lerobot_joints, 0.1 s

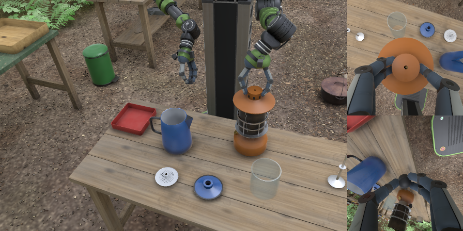R joints -50 -34 111 -62 -51 -78, 322 -82 174, 37 21 -91, -91 29 -30, 18, tips 0 -20 144, 12 14 146, -12 15 146. L joints 14 -7 116 42 -89 81, 499 244 295, 42 6 -91, 14 -99 0, 45, tips 0 34 145, 12 -28 146, -12 -29 147. Torso joints 821. Base. Camera 1415 343 1002, -67 -33 -66, -35 93 -11
{"right_j1.pos": -50.1, "right_j2.pos": -33.8, "right_j3.pos": 110.6, "right_j4.pos": -61.8, "right_j5.pos": -50.6, "right_j6.pos": -77.7, "right_grip.pos": 14, "right_thumb_x.pos": 0.0, "right_thumb_y.pos": -20.4, "right_thumb_z.pos": 144.3, "right_index_x.pos": 11.5, "right_index_y.pos": 13.8, "right_index_z.pos": 146.1, "right_middle_x.pos": -11.5, "right_middle_y.pos": 15.5, "right_middle_z.pos": 146.0, "left_j1.pos": 14.3, "left_j2.pos": -7.5, "left_j3.pos": 115.7, "left_j4.pos": 42.4, "left_j5.pos": -88.9, "left_j6.pos": 81.2, "left_grip.pos": 36, "left_thumb_x.pos": 0.0, "left_thumb_y.pos": 33.9, "left_thumb_z.pos": 144.7, "left_index_x.pos": 11.5, "left_index_y.pos": -27.7, "left_index_z.pos": 146.4, "left_middle_x.pos": -11.5, "left_middle_y.pos": -28.8, "left_middle_z.pos": 146.7, "t1.pos": 821.0, "forward.pos": 0.0, "left.pos": 0.0, "turn_left.pos": 0.0}

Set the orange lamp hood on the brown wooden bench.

{"right_j1.pos": -50.1, "right_j2.pos": -33.8, "right_j3.pos": 110.5, "right_j4.pos": -61.9, "right_j5.pos": -50.6, "right_j6.pos": -77.7, "right_grip.pos": 2, "right_thumb_x.pos": 0.0, "right_thumb_y.pos": -4.8, "right_thumb_z.pos": 139.0, "right_index_x.pos": 11.5, "right_index_y.pos": 4.6, "right_index_z.pos": 142.9, "right_middle_x.pos": -11.5, "right_middle_y.pos": -0.4, "right_middle_z.pos": 139.1, "left_j1.pos": 15.2, "left_j2.pos": -5.4, "left_j3.pos": 120.8, "left_j4.pos": 42.6, "left_j5.pos": -94.3, "left_j6.pos": 85.9, "left_grip.pos": 24, "left_thumb_x.pos": 0.0, "left_thumb_y.pos": 13.0, "left_thumb_z.pos": 139.4, "left_index_x.pos": 11.5, "left_index_y.pos": -10.0, "left_index_z.pos": 141.5, "left_middle_x.pos": -11.5, "left_middle_y.pos": -9.9, "left_middle_z.pos": 141.7, "t1.pos": 821.1, "forward.pos": 0.0, "left.pos": 0.0, "turn_left.pos": 0.0}
